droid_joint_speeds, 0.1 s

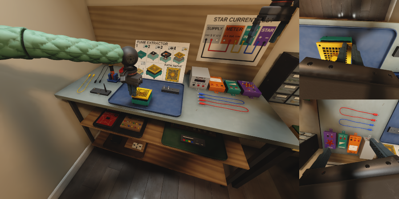R joints -14 122 23 96 121 -92 16, 672 -586 1146, 0 0 -100, 0 100 0, 110. L joints 111 31 -109 111 104 -77 42, 688 26 880, 0 0 -100, 55 84 0, 15. Torso joints 488. Camera 146 -13 1259, 78 -8 -62, -11 -99 0

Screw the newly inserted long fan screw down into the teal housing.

[0.00, 0.00, 0.00, 0.00, 0.00, 0.00, 0.00, 0.00, 0.19, -0.06, -0.24, 0.00, 0.14, 0.20, 2.00, 0.86, 0.003]
